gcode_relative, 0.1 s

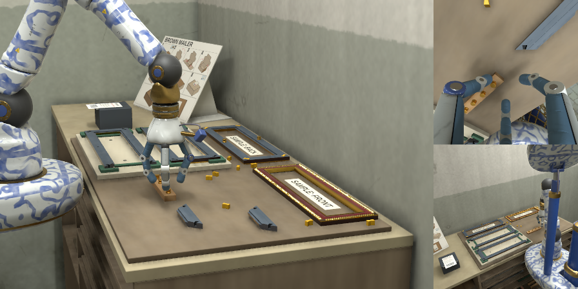R 391 -221 69, -1 2 -100, -97 -24 0, 55, tips 0 -35 147, 31 17 147, -31 18 147. Base. Camera 27 -1766 554, 29 92 -25, 95 -30 0

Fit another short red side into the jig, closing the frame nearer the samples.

G91 G1 X1.7 Y-27.3 Z-0.6 A0.2 B-0.2 C-3.2 S54.6
